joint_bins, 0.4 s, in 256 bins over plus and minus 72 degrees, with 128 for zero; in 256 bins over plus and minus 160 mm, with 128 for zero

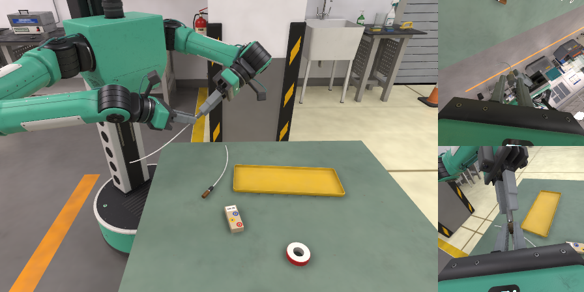R joints 80 62 -80 111 -60 35 -38, 600 -155 1015, 31 85 -43, 94 -35 -1, 10. L joints 78 14 -63 75 -65 76 -104, 617 -111 1032, -29 -76 -58, 43 -65 63, 22. Torso joints 557. Camera 1102 -624 1366, -54 64 -55, 77 64 -1

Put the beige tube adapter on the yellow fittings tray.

128 128 128 128 128 128 128 0 135 131 117 129 138 120 207 51 128
